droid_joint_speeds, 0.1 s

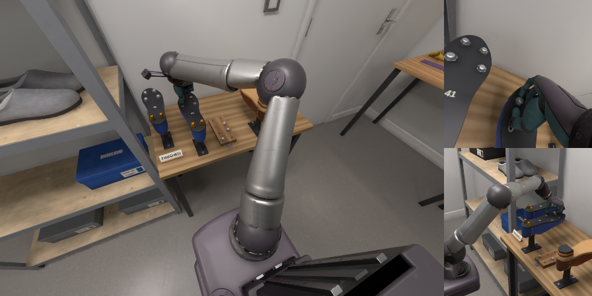R joints 32 40 62 80 -67 60 61, 657 30 167, -2 0 -100, 94 -34 -2, 15, tips 17 26 107, 17 67 108, 6 44 67, -10 42 59, -22 40 54. Torso joints 508. Base. Camera 10 123 626, 56 -25 -79, -40 -91 0

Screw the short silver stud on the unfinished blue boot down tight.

[0.36, 0.78, 0.83, -0.38, 0.49, 0.20, -2.51, 0.86, 0.000, 0.000, 0.000, 0.000, 0.000, 0.000, 0.000, 0.003, 0.010, 0.000, 0.000, 0.000, 0.000, 0.000, 0.000, -0.001, 0.000, 0.000, 0.00]
